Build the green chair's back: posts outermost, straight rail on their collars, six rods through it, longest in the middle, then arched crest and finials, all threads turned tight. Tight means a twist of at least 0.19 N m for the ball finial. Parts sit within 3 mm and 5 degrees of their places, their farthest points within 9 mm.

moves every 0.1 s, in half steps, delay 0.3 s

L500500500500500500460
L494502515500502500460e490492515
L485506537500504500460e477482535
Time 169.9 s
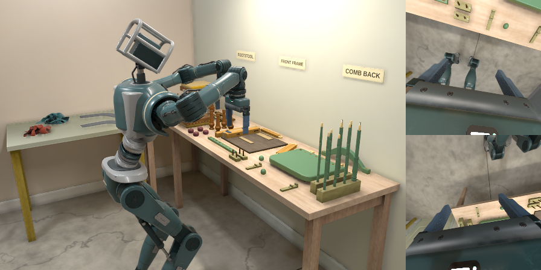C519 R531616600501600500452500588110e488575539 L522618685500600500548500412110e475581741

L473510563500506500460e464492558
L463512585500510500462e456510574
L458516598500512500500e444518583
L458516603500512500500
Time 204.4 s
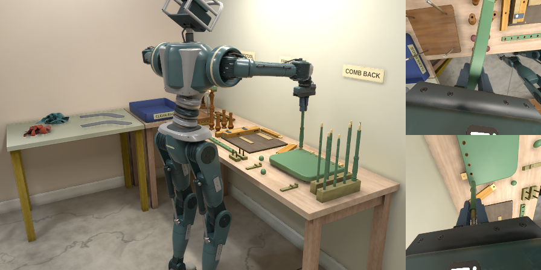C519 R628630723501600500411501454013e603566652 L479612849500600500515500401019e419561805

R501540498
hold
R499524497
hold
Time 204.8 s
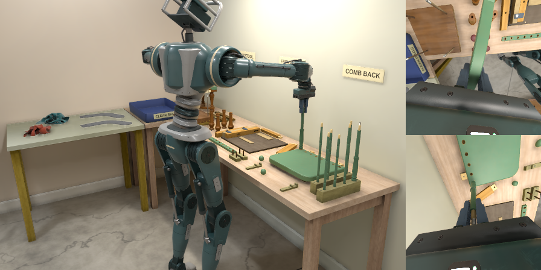C519 R628633723501600500411501454013e603567652 L479612849501600500515500401019e419561805

hold
R501524498
R504528497
R504530497
hold
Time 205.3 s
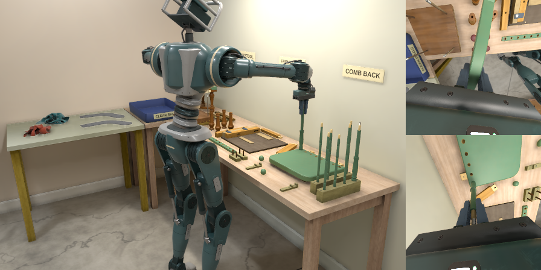C519 R628634723501600500411501454013e603568653 L479612849501600500515500401019e419561805

R501530498
hold
R501528498
R499516497
R499504497500500500510
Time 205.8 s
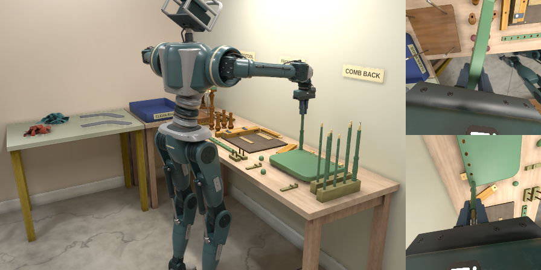C519 R628634723501600500411501454013e603568653 L478612849501600500515500401019e419561805

R499500497500500500507
hold
hold
R499494502502500501514
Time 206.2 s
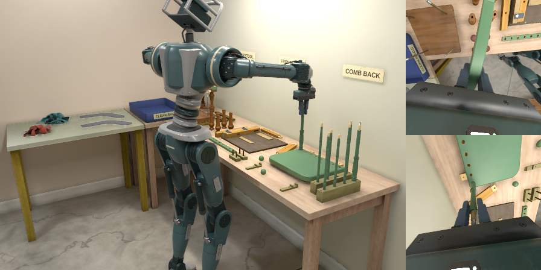C519 R628635723501600499411500454021e603568652 L479612849500600500515500401019e419561805

R501476503
R500450500
R500420500
R501404494
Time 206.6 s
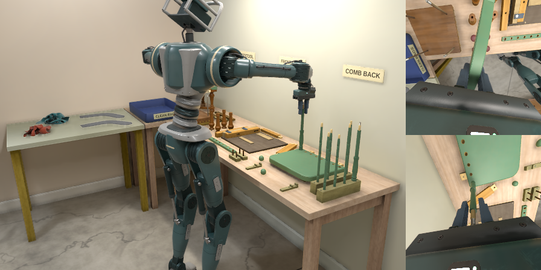C519 R627634723500600500411500454029e603568652 L479612849500600500515500401019e419561805

R511414467
R521438436
R528468410
R531492396
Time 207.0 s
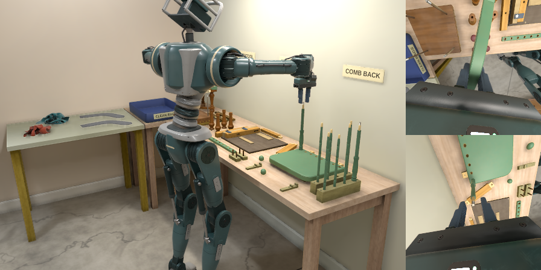C519 R628616722501600500411501454034e603562650 L479612849500600500515500401019e419561805

R533504393
R535504394e481496422
R533504393500498500500
R534502391
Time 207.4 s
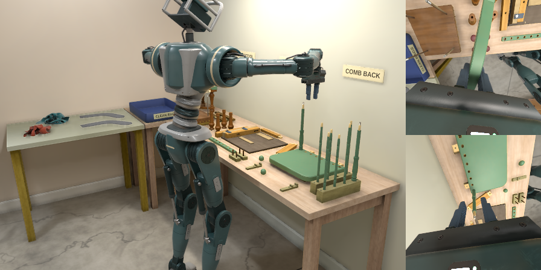C519 R635611700501600500411501454034e601559631 L479612849500600500515500401019e419561805

R534504391
R536504392
R533504393
R533502393
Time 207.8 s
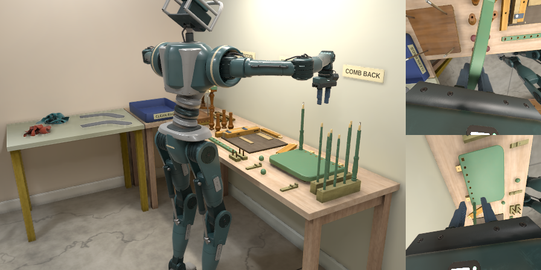C519 R642611676500600500412501453034e596559616 L479612849500600500515500401019e419561805

R533502393
R533502393
R533504393
R535504394500500500500
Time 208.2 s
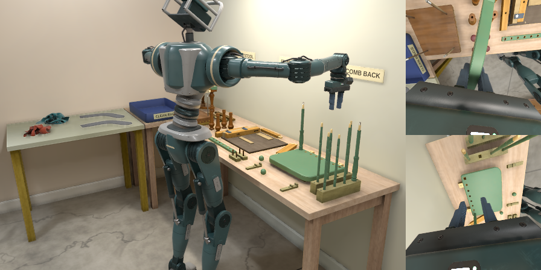C519 R649612653500600500412500453034e590559605 L479612849500600500515500401019e419561805

R533502397
R530502402
R524502422
R518502446
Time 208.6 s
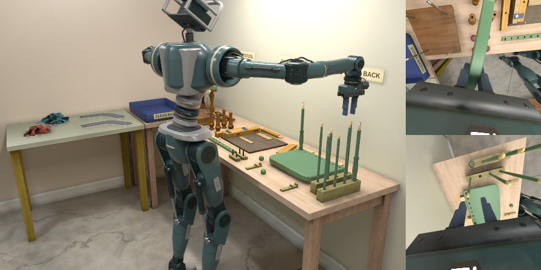C519 R656613633500600500412500453034e587559601 L479612849500600500515500401019e419561805

R510502473
R503500490
hold
hold
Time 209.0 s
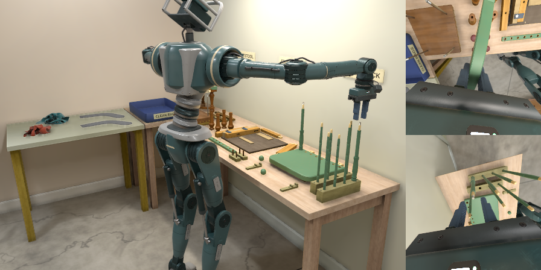C519 R660613618500600500412500453034e587559600 L479612849500600500515500401019e419561805

R500524500500502500500
R500548500501502498500
R500566500
R503570499
R502564501
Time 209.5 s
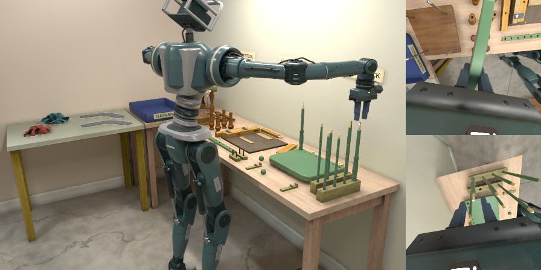C519 R660614618500600500411500454034e587560600 L479612849500600500515500401019e419561805

R500550500
R500528500
R500510500
hold
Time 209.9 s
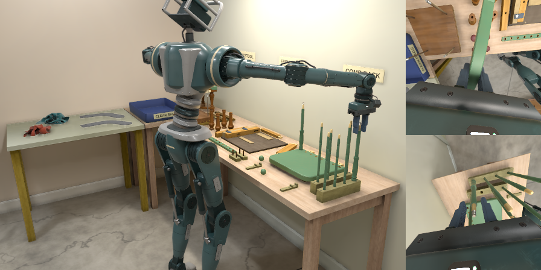C519 R660630618500600500411500454034e587562602 L479612849500600500515500401019e419561805

R500500500500500500466
hold
hold
hold
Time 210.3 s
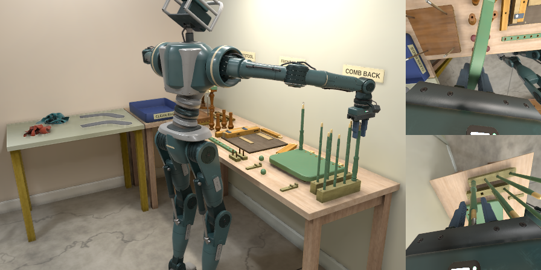C519 R660633618500600500411500454034e588563602 L479612849500600500515500401019e419561805

hold
hold
hold
hold
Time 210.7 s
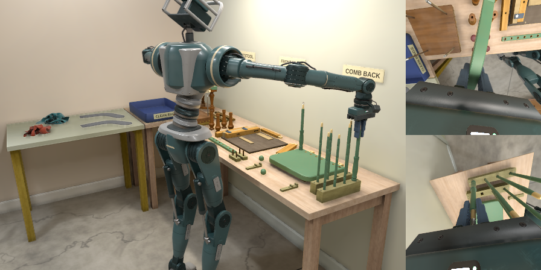C519 R660633618500600500411500454014e588563602 L479612849500600500515500401019e419561805

R500476500
R499452502
R502426508
R511418522
R523436551e526486537 Le499500502
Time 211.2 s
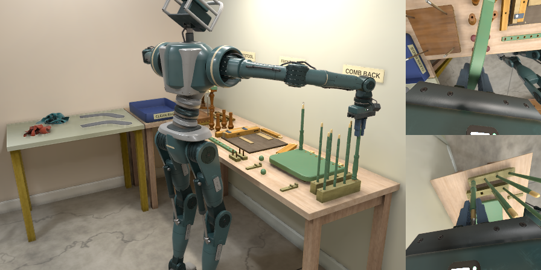C519 R660628618500600500411500454013e587562601 L479612849500600500515500401019e419561805

R534466580e540488560 Le499500502
R534490598
R523506601
R500522598500500500500
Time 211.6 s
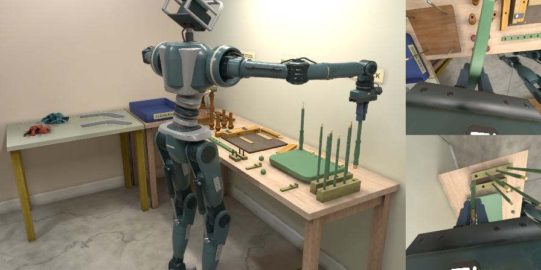C519 R664615626500600500411501454013e589560604 L479612849500600500515500401019e419561805

R477534594
R464538587
R466538579
R477540556
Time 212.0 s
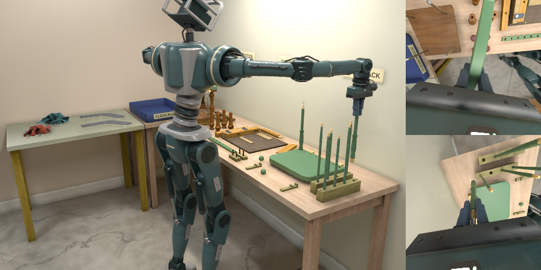C519 R666617647500600500411500454013e596560617 L479612849500600500515500401019e419561805

R488538527
R495524509
R499508502
hold
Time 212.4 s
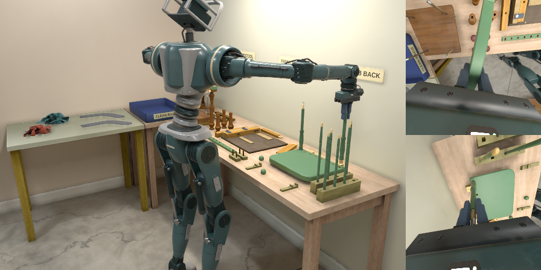C519 R660626661501600500411501454013e597562619 L479612849500600500515500401019e419561805

hold
hold
hold
R501498498
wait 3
R498510499
R497518501502500501500
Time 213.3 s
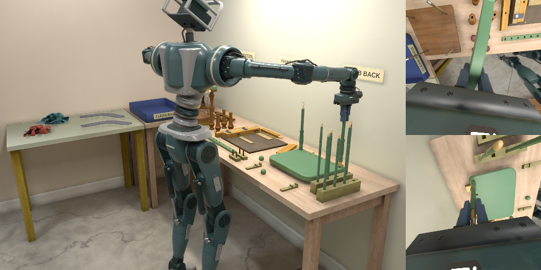C519 R660627662500600501411501454013e598563619 L479612849500600500515500401019e419561805

R497522501
R500520500
R500522500
R500526500
R500530500
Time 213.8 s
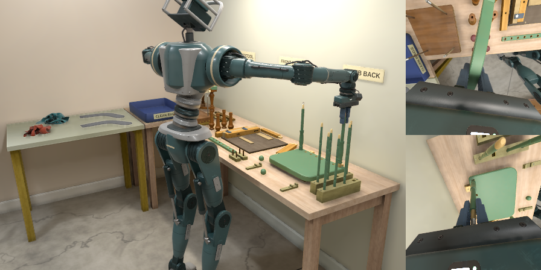C519 R660630662500600501411501454013e597564619 L479612849500600500515500401019e419561805

R501534498502500501500
R501538498
R501536498
R500530500
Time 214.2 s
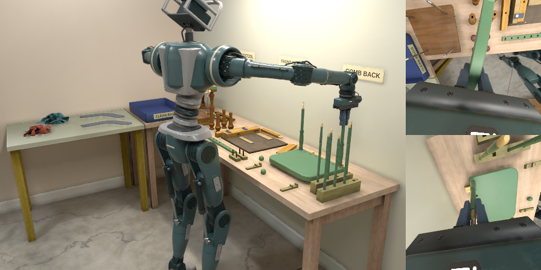C519 R660633662500600501411501454013e598566620 L479612849501600500515500401019e419561805

hold
hold
hold
R500516500
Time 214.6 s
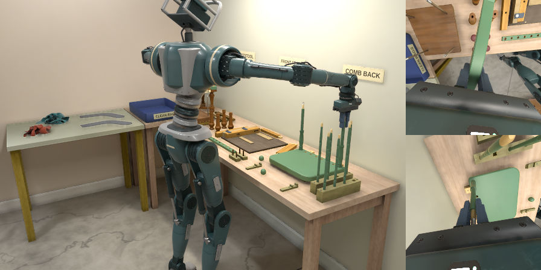C519 R660635662500600501411501454013e598566621 L478612849501600500515500401019e419561805

R500504500502500501510
R500502500502500501507
R500498500
hold
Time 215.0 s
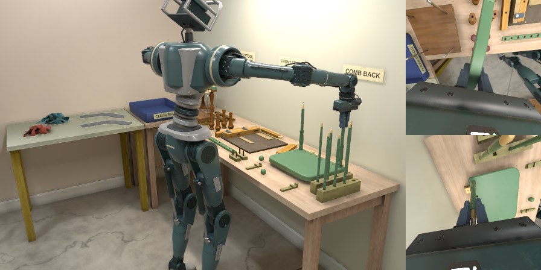C519 R660635662500600501411500454019e598566620 L479612849500600500515500401019e419561805

R500494500500500500514
R501474498
R500448500
R497420501500498500500
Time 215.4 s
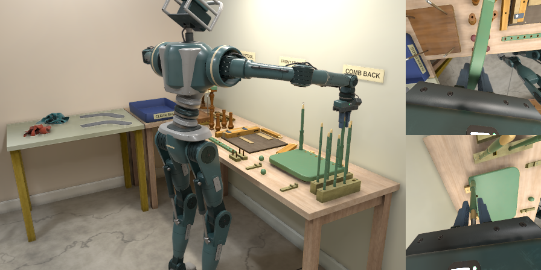C519 R660635662500600502411500454022e598566620 L479612849500600500515500401019e419561805

R492406507500494500516e499468490
R468420526500478500500e495472484
R439448549500460500500e491484486
R422474565500448500500e494494490
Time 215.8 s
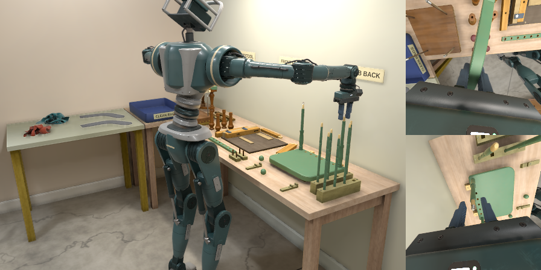C519 R659622662500600502411501453039e597563618 L479612849500600500515500401019e419561805

R415490573500442500500e499496497
R413498573500442500500
R414498574500442500500
R414498574499442502500
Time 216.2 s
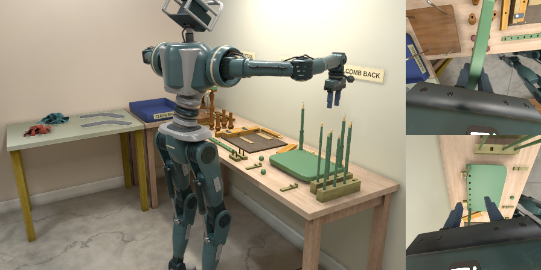C519 R644612675500600501434501425050e596559615 L479612849500600500515500401019e419561805

R413496573499442502500
R413498573500442500500
R414500574500442500500e514496546
R414508574500442500500e516496554
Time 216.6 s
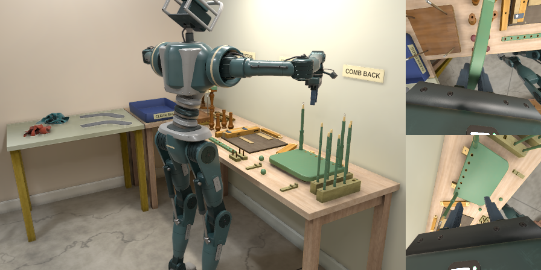C519 R628611688500600500466500406050e597559618 L479612849500600500515500401019e419561805

R415518573500440500500e515498560
R421538566500440500500e515510560
R428556561502440501500
R432570559501442503500
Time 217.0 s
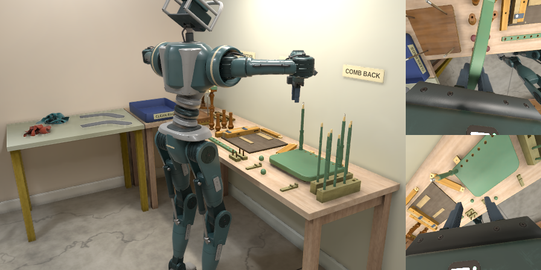C519 R609612704500600500509500400050e600558627 L479612849500600500515500401019e419561805

R436574556501442503500
R436574556500442500500
R434574555500444500500
R434574555502444501500
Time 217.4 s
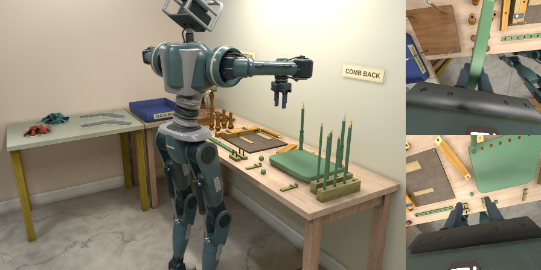C519 R592627719500600499556500417050e603564645 L479612849500600500515500401019e419562805

R434574555502442501500
R434574555502442501500
R436572556502444501500e473534579
R436574556502444501500
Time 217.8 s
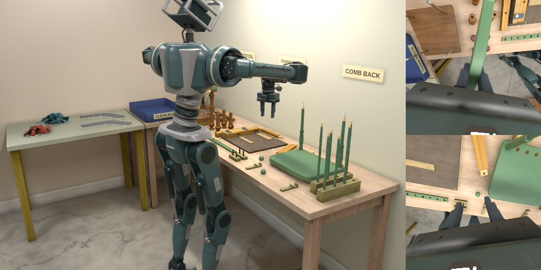C519 R580640729500600499582500443050e602570657 L479612849500600500515500401019e419562805

R434574555502442501500
R436572552502444501500
R441566550503448499500
R451554540500458500500
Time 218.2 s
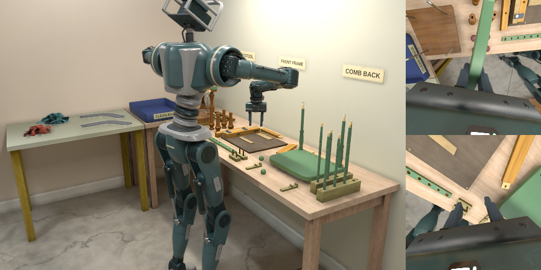C519 R565656741500600499598500483050e597578674 L479612849500600500515500401019e419561805

R464538528500470500500
R483518516502484501500
hold
hold
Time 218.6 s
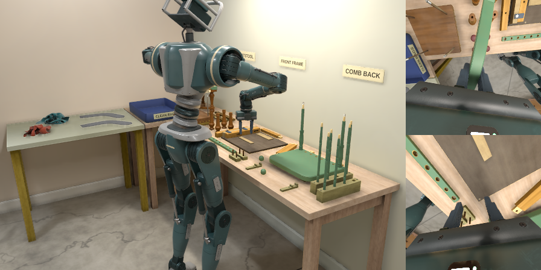C519 R554669751500600499598500518050e587586688 L479612849500600500515500401019e419561805

R501500498
R500500500
B500504506
B501512517
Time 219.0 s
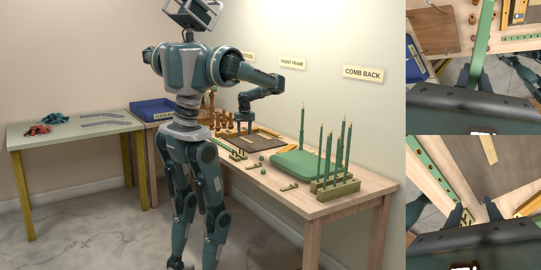C519 R552671752500600500598500522050e585588690 L479612849500600500515500401019e419561805

B503520530
B503526539
B503530545
B503532547
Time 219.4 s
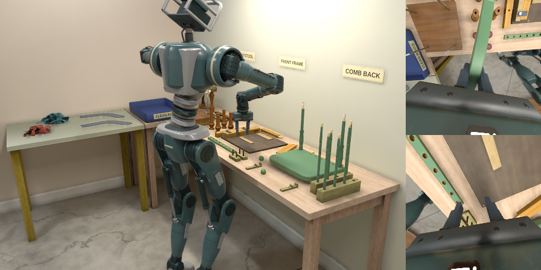C519 R549671757499600500597501525050e583588694 L472611851500600500518500402019e415561805

B503530545
B503526539
B502520530
B501512518
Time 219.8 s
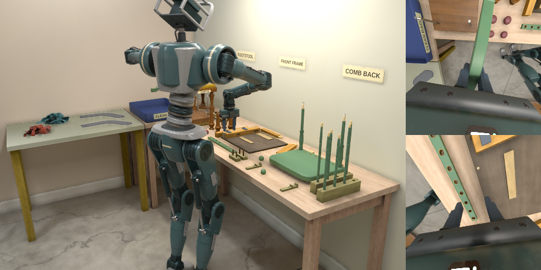C519 R527671778500600500592500539050e571588723 L437612860501600500533500406019e386561806

hold
hold
hold
hold
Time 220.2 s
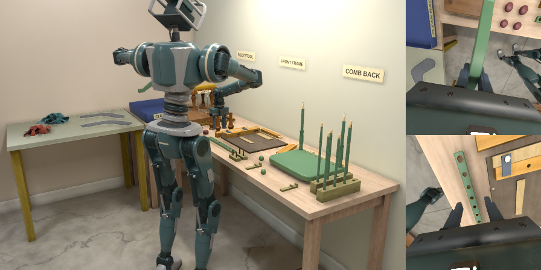C519 R518671786500600499589500545050e564588733 L423612862501600500539500408019e376561805

hold
hold
hold
R504516484500498500494
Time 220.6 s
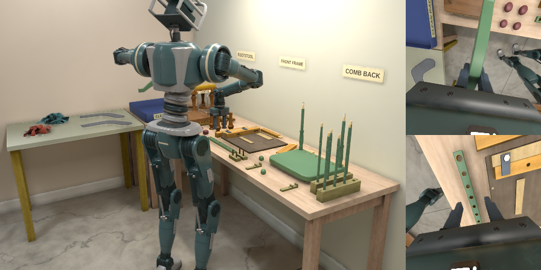C519 R518671785500600500590500545050e565588733 L424612862500600500538500408019e376561804

R507536465
R510558451500498500500
R510570448501496498500
R507566465
